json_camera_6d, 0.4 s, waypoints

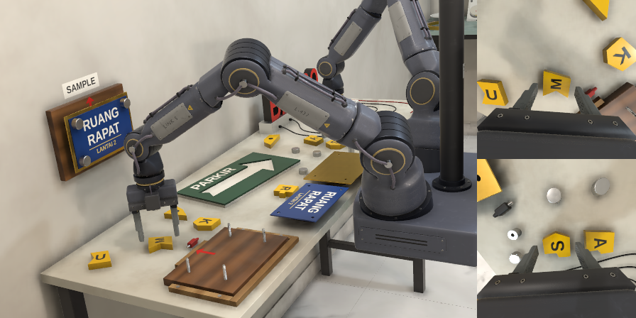R 304 -73 2019, 11 94 33, -71 -16 68, 71. L -186 172 1497, 11 93 34, 99 -15 8, 71. Base. Camera 682, -11 -94 -34
{"right": {"position": [0.304, -0.073, 2.019], "rotation": [-0.690, 0.315, -0.651, -0.715, -0.158, 0.681], "gripper": 0.071}, "left": {"position": [-0.186, 0.172, 1.497], "rotation": [-0.126, -0.325, 0.937, 0.986, -0.146, 0.082], "gripper": 0.071}, "base": [0.000, 0.000, 0.000]}

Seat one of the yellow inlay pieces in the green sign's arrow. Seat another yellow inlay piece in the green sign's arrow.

{"right": {"position": [0.306, -0.058, 2.025], "rotation": [-0.687, 0.320, -0.653, -0.718, -0.158, 0.678], "gripper": 0.071}, "left": {"position": [-0.183, 0.188, 1.503], "rotation": [-0.140, -0.321, 0.937, 0.984, -0.153, 0.094], "gripper": 0.071}, "base": [0.000, 0.000, 0.000]}
